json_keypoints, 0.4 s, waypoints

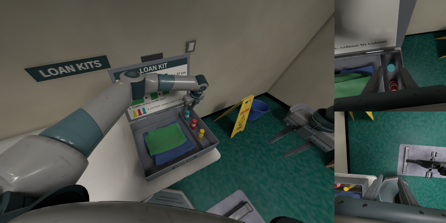R 382 -436 267, 0 0 -100, -89 -45 0, 50. L 687 -76 120, 17 10 -98, 53 -85 0, 50. Base. Head 7 49. Camera 133 6 717, 65 8 -75, 12 -99 0
{"right": {"points": [382.5, -435.9, 387.0, 413.3, -420.0, 266.9, 351.2, -451.5, 267.0]}, "left": {"points": [666.5, -88.1, 237.8, 705.7, -105.3, 120.3, 668.8, -45.8, 120.2]}, "base": [0.0, 0.0, 0.000], "head": [0.121, 0.851]}

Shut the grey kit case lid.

{"right": {"points": [382.7, -435.5, 387.1, 413.4, -419.7, 267.1, 351.3, -451.1, 267.2]}, "left": {"points": [658.1, -83.0, 272.7, 697.5, -100.5, 155.4, 660.6, -41.2, 155.0]}, "base": [0.0, 0.0, -0.001], "head": [0.121, 0.850]}
